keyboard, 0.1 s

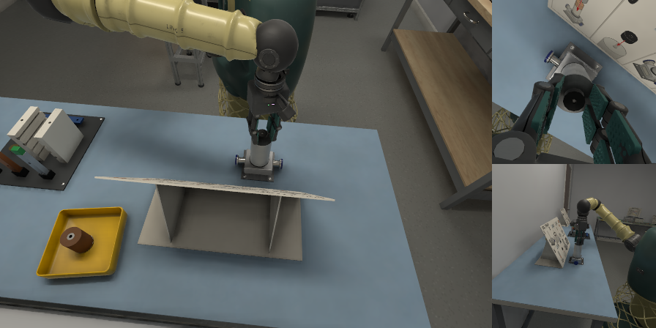R 57 482 426, 0 100 0, -97 0 -25, 37. Base. Camera 1504, 2 83 56, 100 -3 0

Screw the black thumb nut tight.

> q12
